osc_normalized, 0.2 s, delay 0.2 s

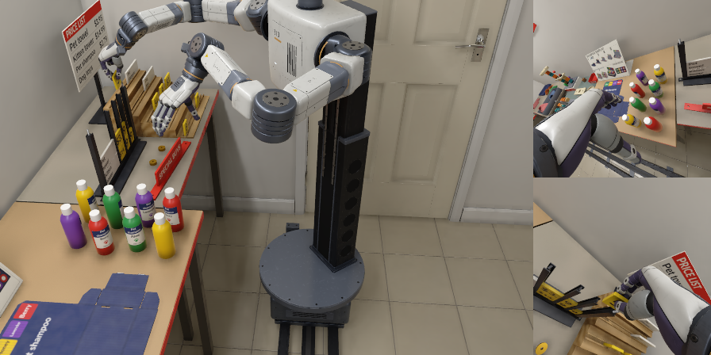R 533 -492 1095, -9 -18 -98, 80 -59 4, 2, tips 15 39 124, 23 56 126, 6 56 125, -10 40 60, -21 38 55. L 502 13 1148, 0 0 -100, -100 0 0, 96, tips 15 12 123, 21 -106 124, 4 -106 125, -13 -107 122, -28 -104 102. Base. Camera 884 1160 1855, -40 -69 -61, -86 52 -2

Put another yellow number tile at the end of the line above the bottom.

[0.001, 0.004, -0.037, 0.000, 0.000, 0.000, 1.00, 0.000, 0.000, 0.000, 0.000, 0.000, 0.000, 0.000, 0.000, 0.000, 0.000, 0.000, 0.000, 0.000, 0.000, 0.000, 0.000, 0.000, 0.000, 0.000, 0.000, 0.000, -1.00, 0.000, 0.000, 0.000, 0.000, 0.000, 0.000, 0.000, 0.000, 0.000, 0.000, 0.000, 0.000, 0.000, 0.000, 0.000, 0.000, 0.000, 0.000]
